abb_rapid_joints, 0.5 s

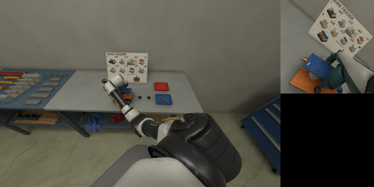R joints 31 4 78 -22 -81 41, 581 -332 98, 0 0 -100, 71 -70 0, 58, tips 15 11 124, 24 84 126, 7 84 125, -10 40 66, -21 39 59. Torso joints 432. Base. Head -43 47. Camera 52 -58 675, 50 -46 -73, -68 -74 0
MoveAbsJ [31.4,3.9,78.0,-21.6,-81.3,41.5], vmax, fine, tool0;
g_MoveTo 57.8;
Set_thumb [15.3,11.0,124.5];
Set_index [23.8,83.7,125.5];
Set_middle [6.5,83.9,125.3];
Set_ring [-9.8,40.2,65.7];
Set_little [-21.1,39.0,59.1];
Set_torso [432.1];
Set_base [0.0,0.0,0.0];
Set_head [-42.6,47.0];

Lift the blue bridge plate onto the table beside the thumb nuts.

MoveAbsJ [31.5,3.9,78.0,-21.6,-81.4,41.5], vmax, fine, tool0;
g_MoveTo 37.8;
Set_thumb [16.3,35.4,120.6];
Set_index [22.9,72.1,124.6];
Set_middle [5.6,72.1,123.5];
Set_ring [-9.8,40.2,63.4];
Set_little [-20.8,38.9,57.4];
Set_base [-0.1,0.1,0.0];
